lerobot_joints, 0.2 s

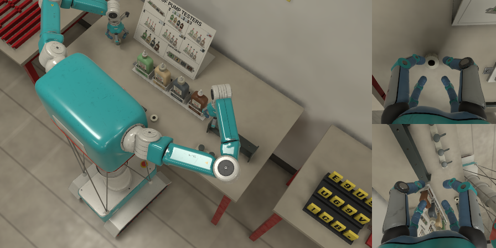R joints 63 89 -44 124 104 -97 -67, 356 -357 281, 1 1 -100, -49 87 0, 50, tips 0 -32 123, 32 0 123, 0 32 123, -32 0 123. L joints 65 73 -84 99 -94 65 -1, 443 386 55, 0 0 -100, 75 -66 0, 49, tips 0 31 123, 31 0 123, 0 -31 123, -32 0 123. Torso joints 473. Base. Camera -311 -728 1796, 33 26 -91, 69 -72 4
{"right_j1.pos": 62.9, "right_j2.pos": 88.9, "right_j3.pos": -44.1, "right_j4.pos": 123.8, "right_j5.pos": 104.4, "right_j6.pos": -96.5, "right_j7.pos": -67.0, "right_grip.pos": 40, "right_thumb_x.pos": 0.0, "right_thumb_y.pos": -31.8, "right_thumb_z.pos": 123.2, "right_index_x.pos": 31.8, "right_index_y.pos": 0.0, "right_index_z.pos": 123.2, "right_middle_x.pos": 0.0, "right_middle_y.pos": 31.9, "right_middle_z.pos": 123.1, "right_ring_x.pos": -31.9, "right_ring_y.pos": 0.0, "right_ring_z.pos": 123.0, "left_j1.pos": 65.2, "left_j2.pos": 72.6, "left_j3.pos": -84.3, "left_j4.pos": 98.8, "left_j5.pos": -93.7, "left_j6.pos": 65.4, "left_j7.pos": -1.0, "left_grip.pos": 39, "left_thumb_x.pos": 0.0, "left_thumb_y.pos": 31.4, "left_thumb_z.pos": 123.0, "left_index_x.pos": 31.3, "left_index_y.pos": 0.0, "left_index_z.pos": 123.1, "left_middle_x.pos": 0.0, "left_middle_y.pos": -31.1, "left_middle_z.pos": 122.7, "left_ring_x.pos": -31.7, "left_ring_y.pos": 0.0, "left_ring_z.pos": 123.1, "t1.pos": 472.9, "forward.pos": 0.0, "left.pos": 0.0, "turn_left.pos": 0.0}

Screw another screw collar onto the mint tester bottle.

{"right_j1.pos": 62.9, "right_j2.pos": 88.9, "right_j3.pos": -44.1, "right_j4.pos": 123.9, "right_j5.pos": 104.4, "right_j6.pos": -96.5, "right_j7.pos": -67.0, "right_grip.pos": 40, "right_thumb_x.pos": 0.0, "right_thumb_y.pos": -31.9, "right_thumb_z.pos": 123.0, "right_index_x.pos": 31.9, "right_index_y.pos": 0.0, "right_index_z.pos": 123.1, "right_middle_x.pos": 0.0, "right_middle_y.pos": 32.3, "right_middle_z.pos": 123.2, "right_ring_x.pos": -32.8, "right_ring_y.pos": 0.0, "right_ring_z.pos": 122.9, "left_j1.pos": 65.0, "left_j2.pos": 72.0, "left_j3.pos": -85.6, "left_j4.pos": 97.8, "left_j5.pos": -93.7, "left_j6.pos": 64.0, "left_j7.pos": 0.6, "left_grip.pos": 39, "left_thumb_x.pos": 0.0, "left_thumb_y.pos": 31.0, "left_thumb_z.pos": 123.0, "left_index_x.pos": 31.9, "left_index_y.pos": 0.0, "left_index_z.pos": 123.0, "left_middle_x.pos": 0.0, "left_middle_y.pos": -31.0, "left_middle_z.pos": 122.6, "left_ring_x.pos": -32.2, "left_ring_y.pos": 0.0, "left_ring_z.pos": 123.0, "t1.pos": 473.2, "forward.pos": 0.0, "left.pos": 0.0, "turn_left.pos": 0.0}
